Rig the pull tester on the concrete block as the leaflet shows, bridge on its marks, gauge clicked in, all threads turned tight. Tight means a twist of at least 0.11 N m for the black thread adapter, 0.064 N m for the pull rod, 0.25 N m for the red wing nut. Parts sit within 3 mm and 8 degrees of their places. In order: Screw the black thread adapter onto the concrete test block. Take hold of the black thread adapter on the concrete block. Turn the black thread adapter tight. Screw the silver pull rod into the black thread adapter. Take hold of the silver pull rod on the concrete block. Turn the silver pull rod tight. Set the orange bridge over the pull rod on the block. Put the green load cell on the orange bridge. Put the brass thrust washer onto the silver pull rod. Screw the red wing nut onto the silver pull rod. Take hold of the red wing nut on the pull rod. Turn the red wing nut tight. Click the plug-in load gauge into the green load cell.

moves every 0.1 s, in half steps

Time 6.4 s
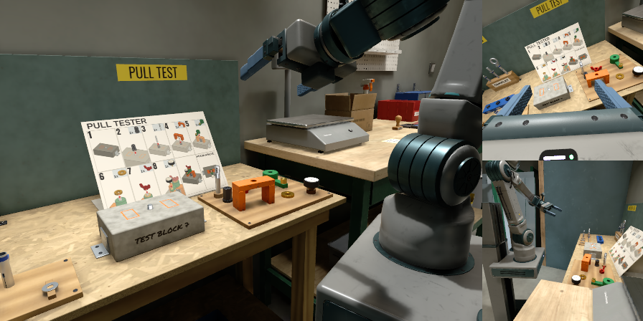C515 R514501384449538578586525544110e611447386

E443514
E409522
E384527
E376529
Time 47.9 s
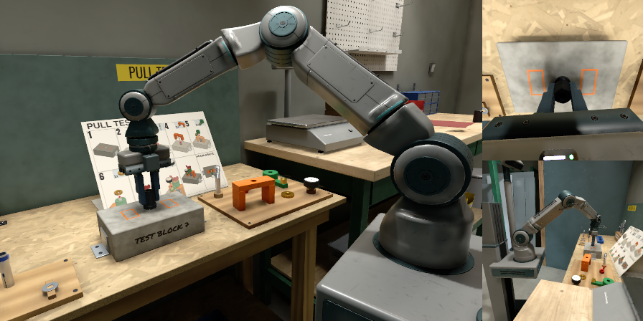C515 R442570420500600500582500557024e524477419

R501500498501618503500
R501500498501618503500
R501500498501620503500
R501500498501620503500
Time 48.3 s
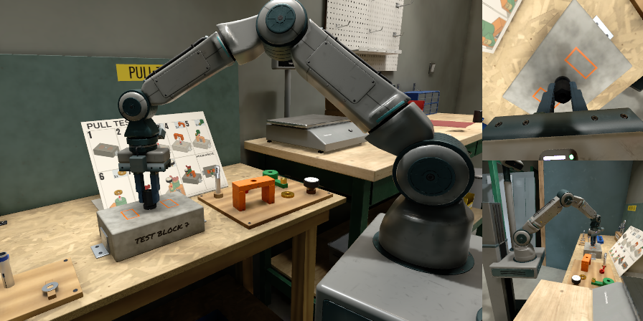C515 R442571421501600500597499477024e522475412

R501500498501618503500
R500500500501618503500
R500500500501618503500
R500500500501620503500
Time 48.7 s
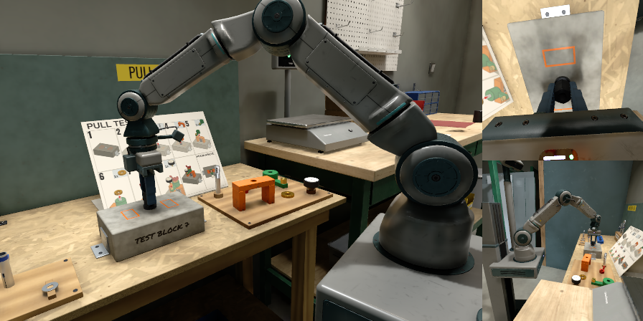C515 R442571421501600499548499412024e520473406

R501500498501618503500
R501500498502618504500
R500500500502618504500
R500500500502618504500
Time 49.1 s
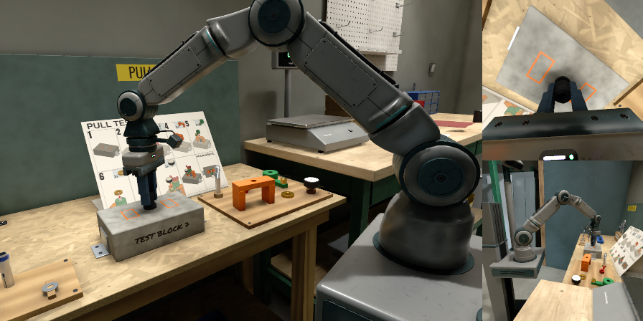C515 R442571421501600499477499403024e518473400

R500500500502618504500
R500500500502618504500e491498457
R500500500502618504500
R500500500502618501500
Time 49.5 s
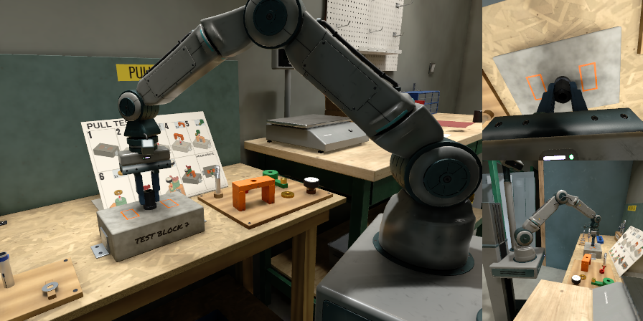C515 R442571421501600499412500452024e516473393

R500500500502618501500
R500500500502618501500
R500500500502618501500
R501500498502618501500
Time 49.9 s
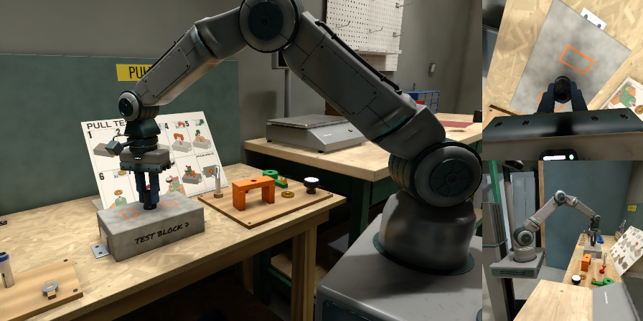C515 R442571421501600499410501543024e514474386

R501500498502618501500
R500500500502618501500
R500500500502618501500
R500500500501618503500
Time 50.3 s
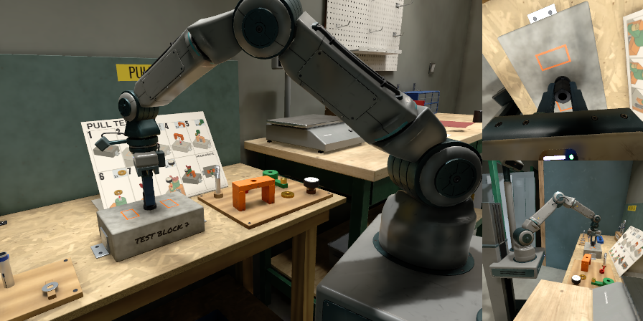C515 R442571421501600499471501596024e512476380

R500500500501618503500
R500500500502604501500
R500500500502564501500
hold
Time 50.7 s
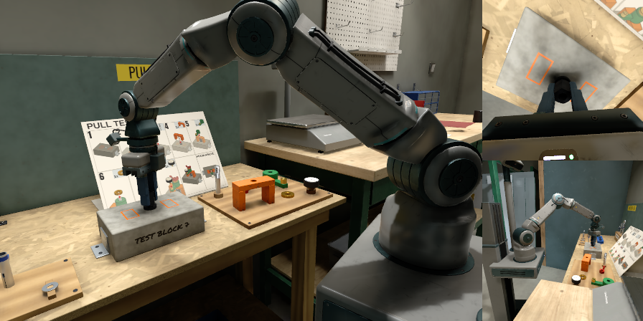C515 R442571421501600499530500595024e509478375

hold
R500500500502500501514
hold
hold
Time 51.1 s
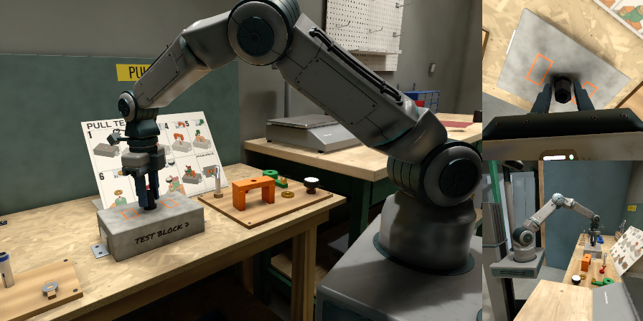C515 R442571421500600500530500595038e509478375

R500500500
R500500500500498500500
R500500500500466500500
R500500500500420500500
R502500501500392500500
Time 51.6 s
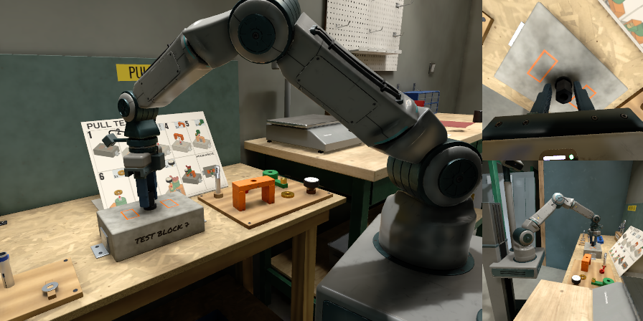C515 R442571420500600500505500600038e510477376

R502500501500384500500
R500498500501382498500
R500498500501382498500
R499498502500382500500
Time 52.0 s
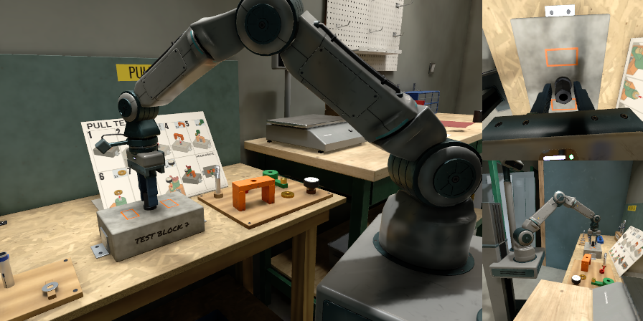C515 R442571420501600500430500571038e513475383

R502500501500382500500
R502500501501382498500
R500500500501382498500
R498498499500382500500
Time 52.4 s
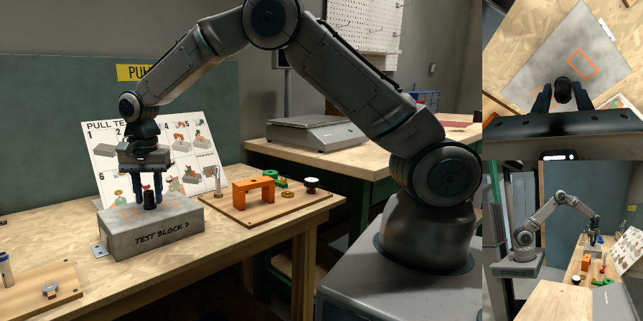C515 R442571421500600500400500505038e515473389

R500500500500382500500
R500500500501382498500
R500500500501382498500
R500500500501382498500
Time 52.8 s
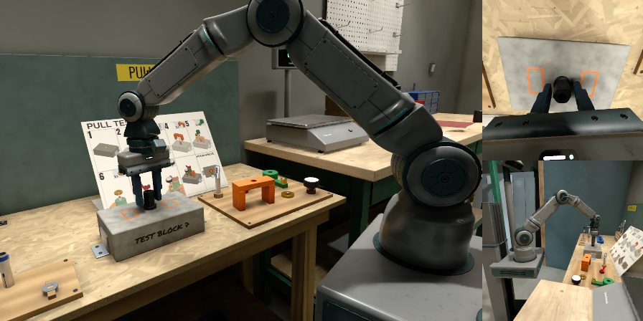C515 R442571420500600500437500422038e518472396

R502500501501382498500
R502500501501382498500
R500500500501382498500
R500500500501382498500
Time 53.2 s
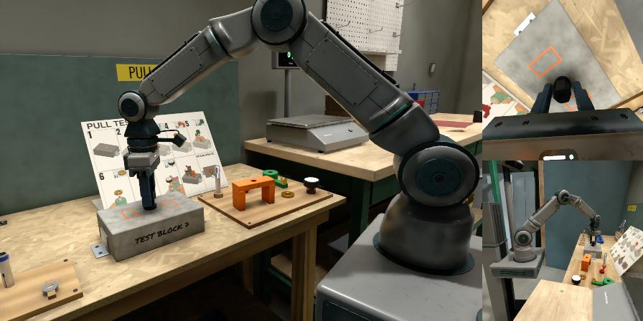C515 R442571421500600500516500401038e520472402

R500500500501382498500
R500500500501384498500
R500500500501384498500
R500500500499382497500
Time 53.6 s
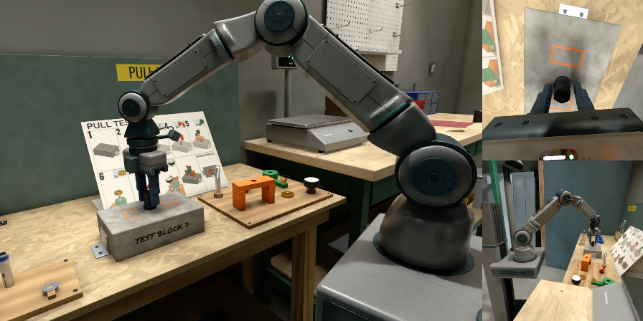C515 R442571420500600501584500445038e521474409

R502500501499382497500
R502500501501382498500
R500500500500382500500
R500500500500382500500
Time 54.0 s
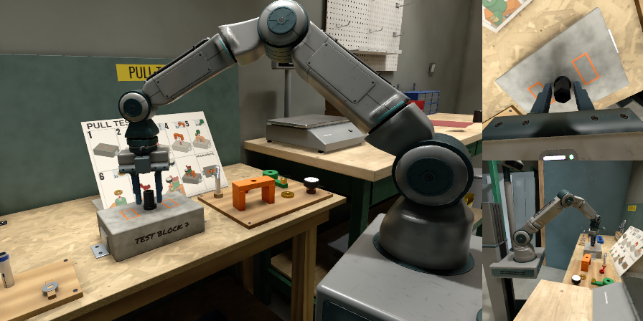C515 R442571420500600500599500516038e523476415

R500502500501382498500
R501500498501382498500
R499500497501384498500
R502500501501416498500
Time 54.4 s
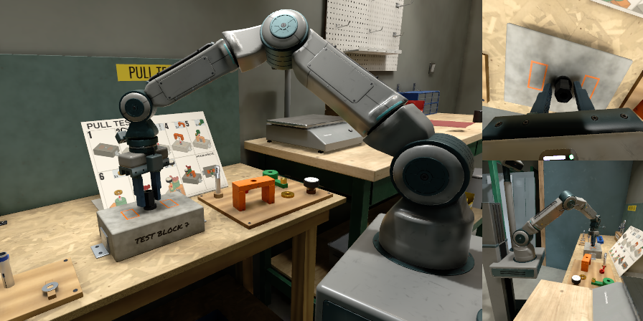C515 R442571420500600500546500589038e525479422

R500500500500460500500
hold
hold
R501500503500502500462
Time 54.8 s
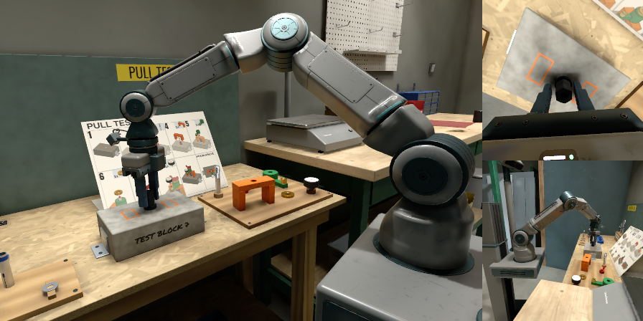C515 R442571420500600500529500596038e525479423

hold
hold
hold
hold
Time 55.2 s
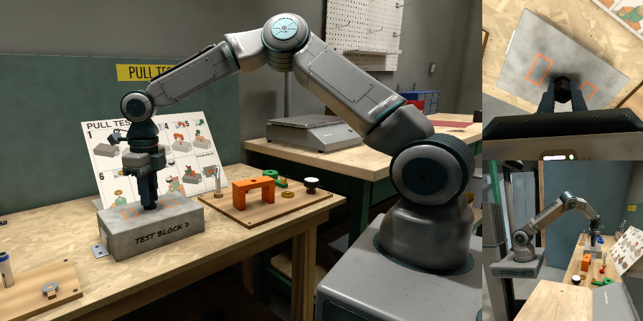C515 R442571420500600500530500595024e525479423

R500500500500530500500
R500500500500572500500
R500500500500602500500
R500500500500610500500
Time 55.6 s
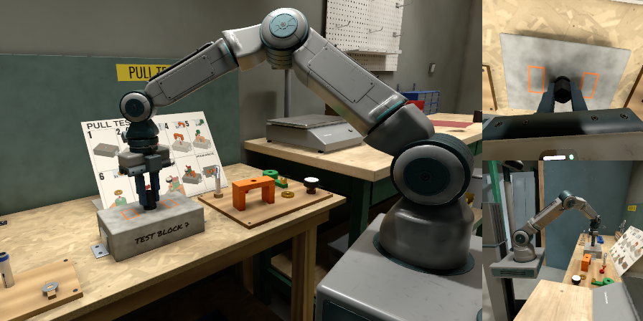C515 R442571420500600500573500568024e524478420

R500500500500610500500
R500500500499610502500
R500500500499610502500
R500500500499610502500
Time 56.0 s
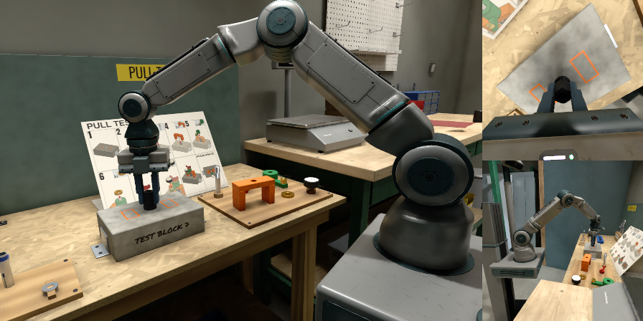C515 R442571420501600500600499506024e522475414

R500500500501608503500
R500500500501608503500
R500500500501610503500
R500500500501610503500
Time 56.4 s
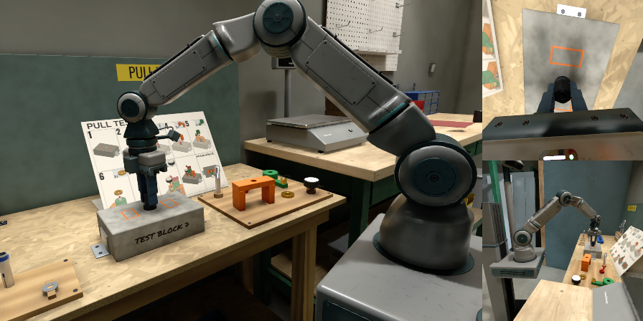C515 R442571420501600500569499428024e521474408

R500500500501610503500
R500500500501610503500
R500500500502610504500
R500500500502610504500
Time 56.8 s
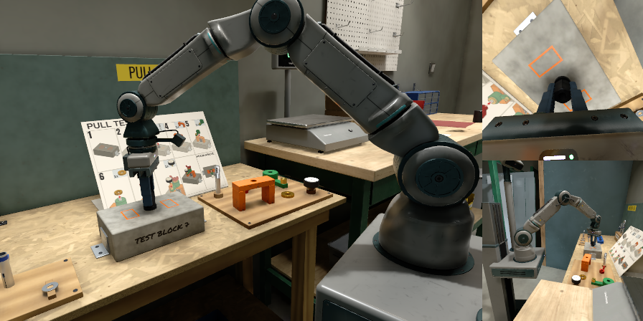C515 R442571421501600499498499400024e519473402

R500500500502610504500
R500500500502610504500e494492461
R501500498502608504500
R501500498502608504500
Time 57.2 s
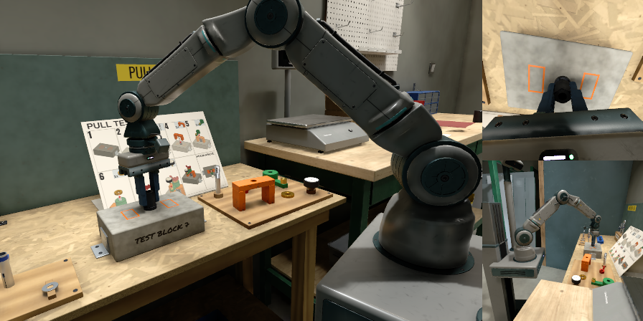C515 R442571421501600499429500430024e517473396

R501500498503610502500
R501500498502610501500
R501500498502610501500
R501500498502610501500
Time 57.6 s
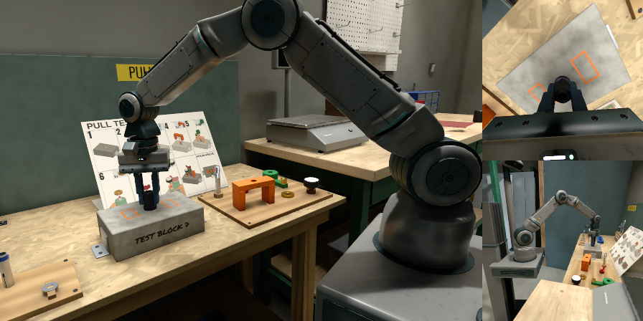C515 R442572421501600499400501501024e515473390

R501500498502610501500
R501500498502608501500
R501500498502608501500
R501500498502610501500
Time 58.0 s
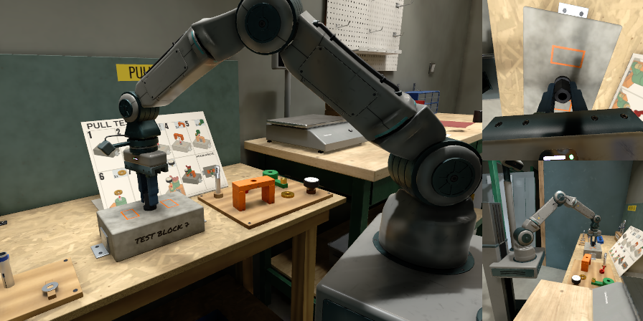C515 R442572421501600499429501570024e513475384

R500500500502608501500
R500500500502604501500
R500500500502594501500
R500500500502582501500
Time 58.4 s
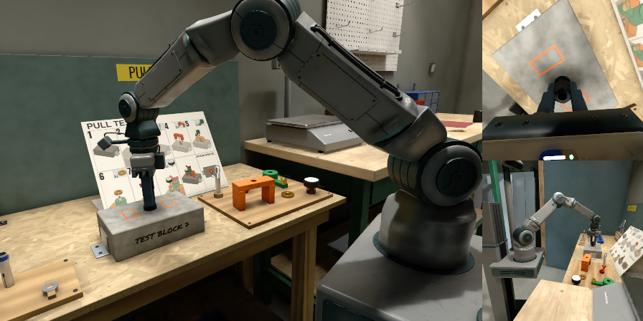C515 R443572421501600499492501600024e511477378

R500500500502566501500
R500500500502554501500
R500500500502536501500
hold
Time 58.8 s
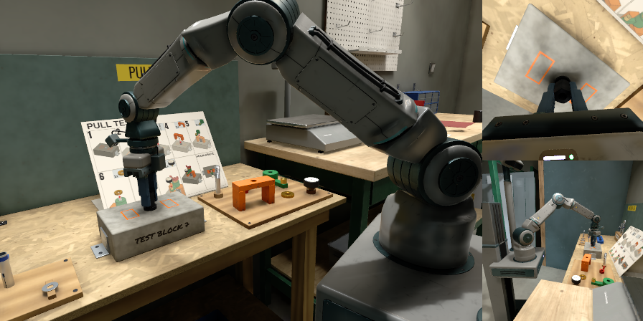C515 R443572421501600499524500597024e509478375

hold
R500500500502502501514
hold
hold
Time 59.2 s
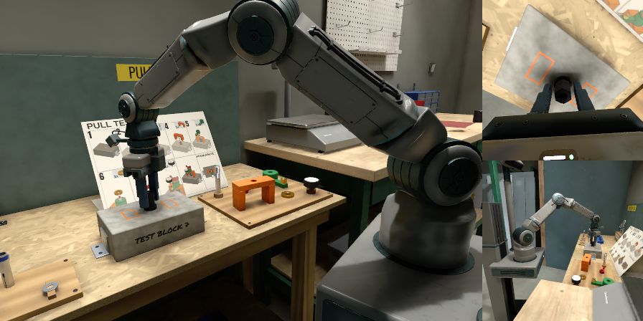C515 R442572421500600500525500597038e509478375

hold
R500498500
R500478500
R502450501500498500500
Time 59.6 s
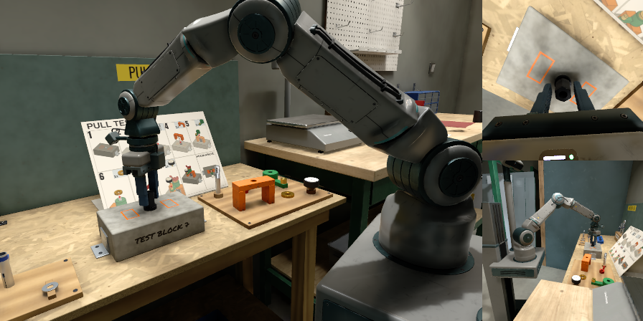C515 R442569421500600500525500597038e510478375

R510432514500482500503
R522432530500460500500
R531446545500436500500
R537462554501418498500
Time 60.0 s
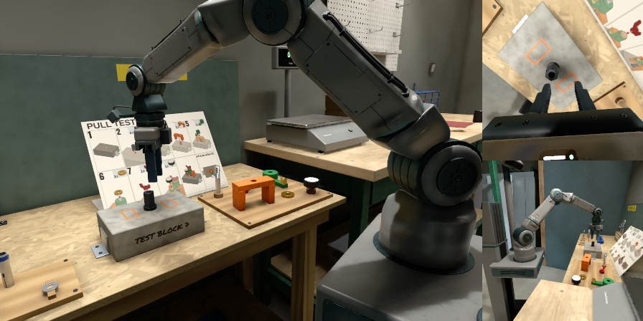C515 R447556427500600500492500600041e516471379

R539478555501408498500
R537484554501404498500
R535488550499404497500
R533488549498404499500
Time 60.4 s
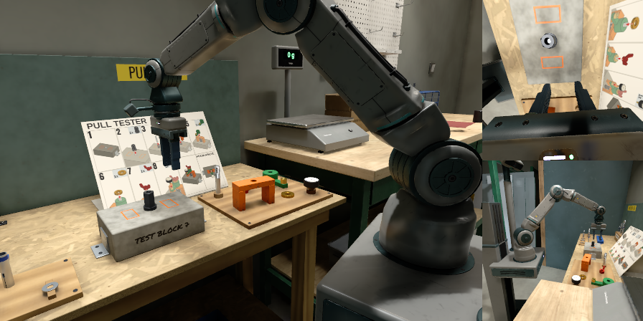C515 R454553438501600500432500573041e522466388

R533492546500404500500
R533492546500404500500
R531494545501404498500
R531494545501404498500
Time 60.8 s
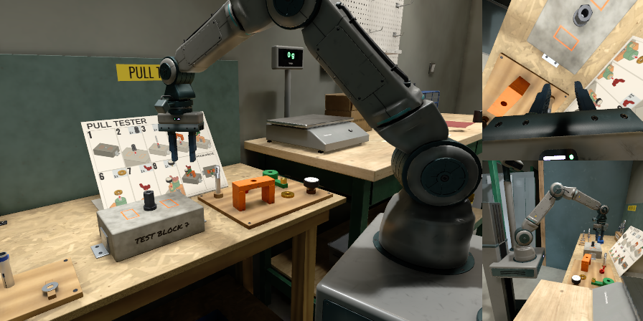C515 R461552447500600500401500513041e527464396

R531496545501404498500e520494529
R532496543501404498500
R531498545501402498500
R533498546501402498500
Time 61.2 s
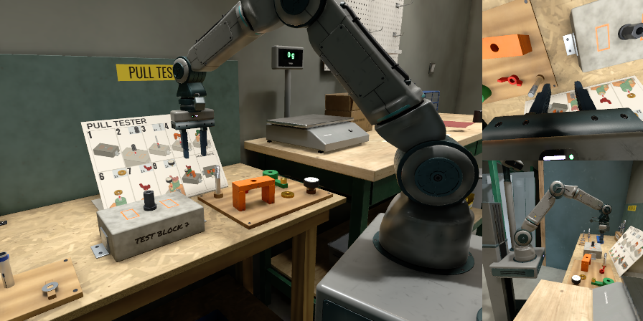C515 R467551455500600500411500455041e532463403

R533502546499404497500
R533506546499404497500
R535514550498404499500
R537518554500404500500
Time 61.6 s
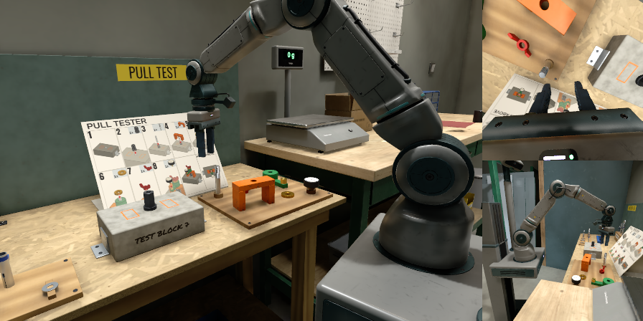C515 R473552465500600500459500409041e536463411

R534522552500414500500
R532524548501426498500
R522520533501452498500
R510510514500478500500
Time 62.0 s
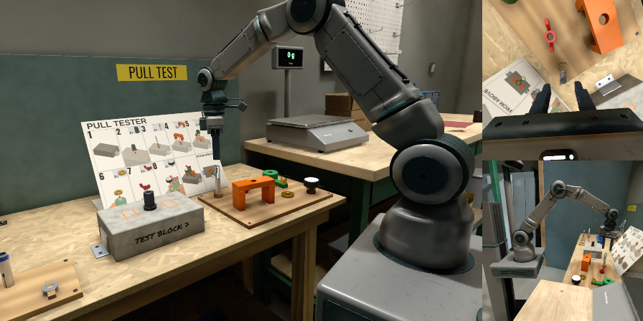C515 R480557474500600500509500400041e540464418

hold
hold
R498524499
R499548497
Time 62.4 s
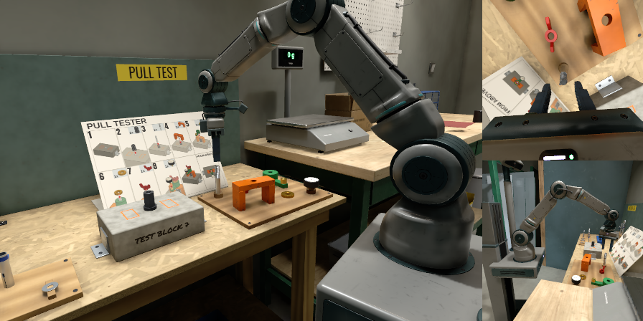C515 R480558474500600500512500401041e540465419

R499566497
R500564500
R500558500
R500548500
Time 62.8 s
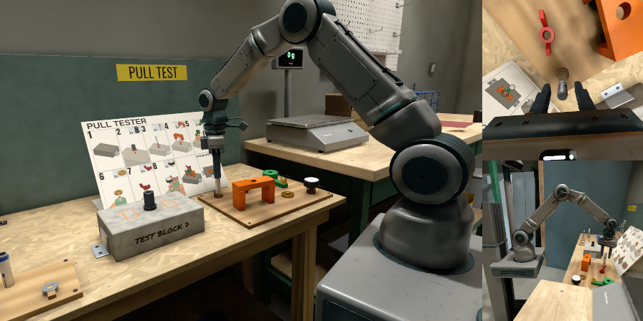C515 R480573474500600500512500401041e536469422

R500528500
hold
hold
R500500500500500500460
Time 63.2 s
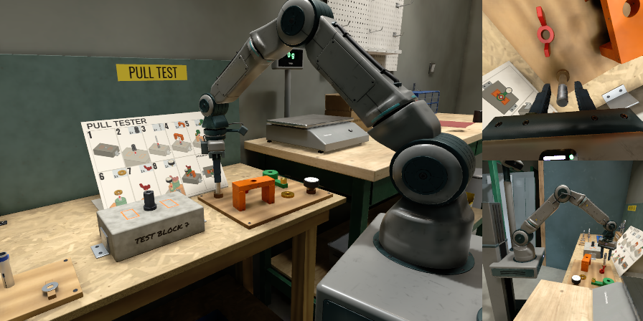C515 R480575474500600500512500401041e535470423

R500500500
hold
hold
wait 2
R500474500
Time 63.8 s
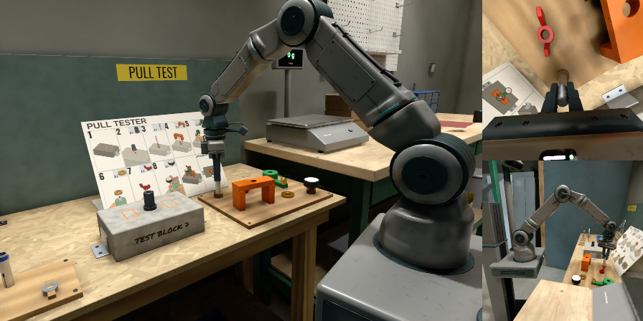C515 R480575474500600500512500401015e535470423

R498446499502498501500
R493428489502486501500
R485426474500468500500
R473424460499440497500
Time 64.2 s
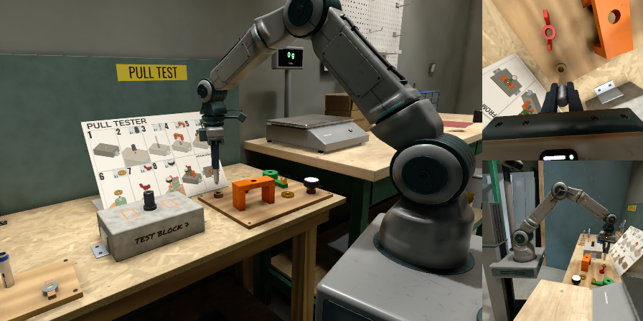C515 R478563472500600500522501402015e539465419

R464424447499418497500
R460430443501406498500
R462442444500402500500
R462452444500402500500
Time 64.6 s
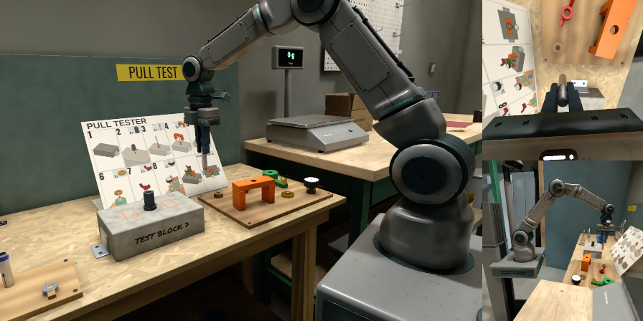C515 R471549461500600501575500434015e542462415

R462460444498402499500
R459466441499402497500
R457470440501402498500
R458474439500402500500
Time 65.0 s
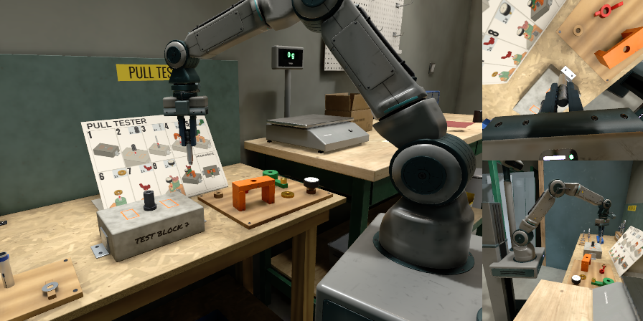C515 R462541449501600500600499498015e541461414

R457474436500404500500
R456476435500404500500
R453480431501402498500
R449488426499402497500
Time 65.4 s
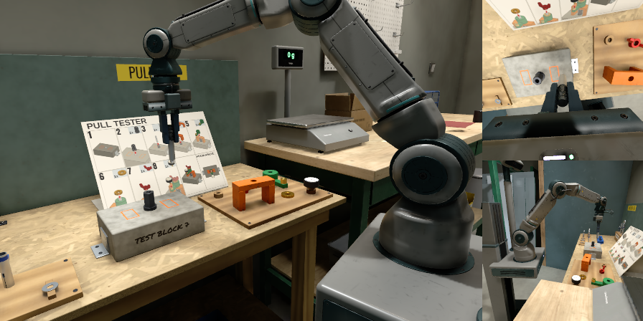C515 R453537435500600501578500563015e538463413

R448494425498408499500
R453504431500424500500
R464506445500446500500
R478504467500470500500
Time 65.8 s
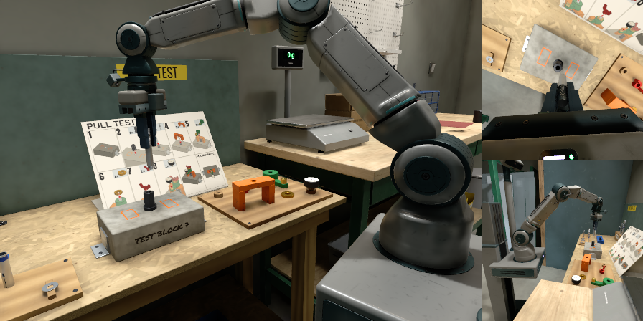C515 R444537421500600500534500594015e531467412

hold
R500500500
hold
R500502500
